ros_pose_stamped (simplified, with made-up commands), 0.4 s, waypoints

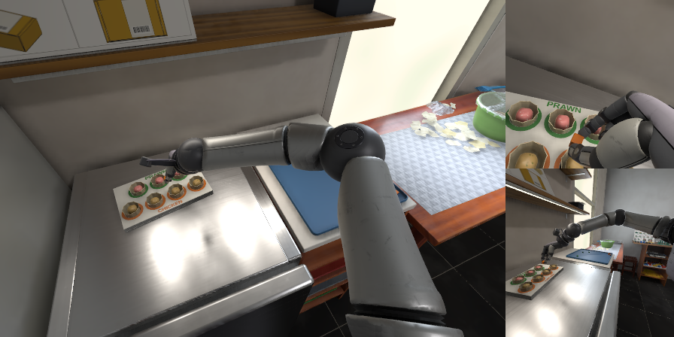R 625 9 89, 11 48 -87, 97 -23 0, 3, tips 13 27 104, 13 49 105, 5 37 59, -8 34 52. Base. Camera 127 -33 562, 65 -27 -71, -38 -92 0
pose: {position: {x: 0.6245, y: 0.0095, z: 0.0894}, orientation: {x: -0.757, y: -0.601, z: -0.199, w: 0.160}}
gripper: {position: 0.0030}
thumb: {thumb_x: 0.0127, thumb_y: 0.0272, thumb_z: 0.1040}
index: {index_x: 0.0133, index_y: 0.0488, index_z: 0.1051}
middle: {middle_x: 0.0054, middle_y: 0.0368, middle_z: 0.0587}
ring: {ring_x: -0.0083, ring_y: 0.0341, ring_z: 0.0520}
base: {forward: 0.0000, left: 0.0000, turn_left: 0.000}

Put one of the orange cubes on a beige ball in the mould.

pose: {position: {x: 0.6071, y: 0.1131, z: 0.0685}, orientation: {x: -0.659, y: -0.707, z: -0.174, w: 0.190}}
gripper: {position: 0.0000}
thumb: {thumb_x: 0.0128, thumb_y: 0.0302, thumb_z: 0.1033}
index: {index_x: 0.0134, index_y: 0.0463, index_z: 0.1043}
middle: {middle_x: 0.0053, middle_y: 0.0367, middle_z: 0.0585}
ring: {ring_x: -0.0083, ring_y: 0.0341, ring_z: 0.0519}
base: {forward: -0.0001, left: -0.0001, turn_left: 0.000}
